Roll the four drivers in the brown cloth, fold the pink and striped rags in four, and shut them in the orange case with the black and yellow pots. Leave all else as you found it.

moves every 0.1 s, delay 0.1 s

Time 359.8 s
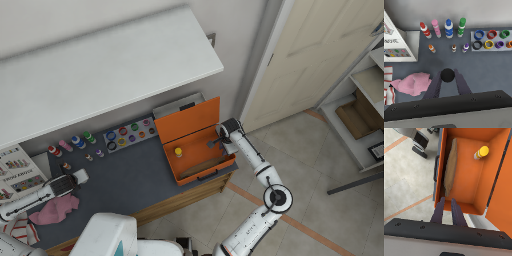C567 R537786340500600500460500592021e569708273 L376785308481593532586501550038e323729249

L548492509500510499500
L549493510500510500500
L550494510500510500500
L551494511500510499500
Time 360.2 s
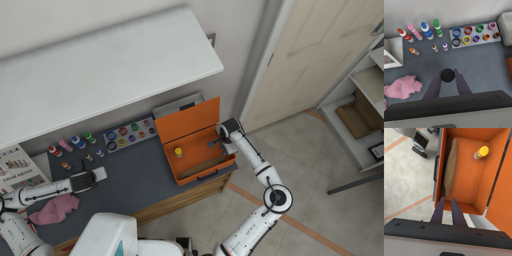C567 R537785340500600500460500592021e569708273 L398782313486593535593501537038e334730267

L551494511500510499500
L550495512501510500500e537498529
L550496512501510500500e539495526
L550496511500510499500
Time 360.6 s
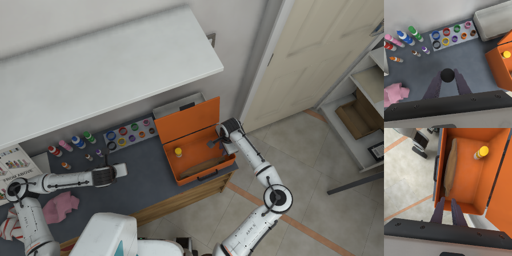C567 R537785340500600500460500592021e569708273 L419780318491593536597501522038e350730282

L549497511500510499500
L547497511501510499500
L546498511501510500500
L546499511500508500500
